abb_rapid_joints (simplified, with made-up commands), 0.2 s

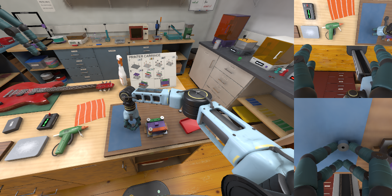R joints 78 6 -95 67 -84 88 -29, 439 18 903, -29 0 -96, -1 -100 0, 18, tips 19 -17 131, 19 18 131, -19 7 127, -19 -8 127. L joints 154 29 -139 59 -42 111 -75, 476 305 1351, 0 0 -100, 0 -100 0, 112, tips 19 66 131, 19 -66 131, -19 -66 131, -19 66 131. Torso joints 745. Base. Head -10 45. Camera 134 -13 1448, 69 -12 -71, -17 -98 0
T_ROB_R: MoveAbsJ [78.0,5.8,-95.1,67.1,-83.7,87.5,-28.7], v10, fine, tool0;
T_ROB_R: g_MoveTo 18.1;
T_ROB_R: Set_thumb [19.1,-16.6,130.9];
T_ROB_R: Set_index [18.6,17.7,131.4];
T_ROB_R: Set_middle [-18.6,6.6,127.4];
T_ROB_R: Set_ring [-18.6,-7.8,127.3];
T_ROB_L: MoveAbsJ [153.5,29.4,-139.4,59.1,-41.8,110.7,-75.4], v10, fine, tool0;
T_ROB_L: g_MoveTo 111.7;
T_ROB_L: Set_thumb [18.6,66.1,131.0];
T_ROB_L: Set_index [18.6,-66.1,131.0];
T_ROB_L: Set_middle [-18.6,-66.1,131.0];
T_ROB_L: Set_ring [-18.6,66.1,131.0];
Set_torso [745.3];
Set_base [0.0,0.0,0.0];
Set_head [-10.0,45.1];

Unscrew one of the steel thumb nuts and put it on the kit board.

T_ROB_R: MoveAbsJ [79.8,9.0,-92.9,71.7,-81.9,87.3,-16.6], v100, fine, tool0;
T_ROB_R: g_MoveTo 29.7;
T_ROB_R: Set_thumb [19.1,-24.6,130.0];
T_ROB_R: Set_index [18.6,23.7,130.4];
T_ROB_R: Set_middle [-18.6,16.6,128.4];
T_ROB_R: Set_ring [-18.6,-16.8,128.3];
T_ROB_L: MoveAbsJ [153.6,29.5,-139.4,59.3,-41.8,110.7,-75.4], v10, fine, tool0;
Set_base [0.0,-0.1,0.0];
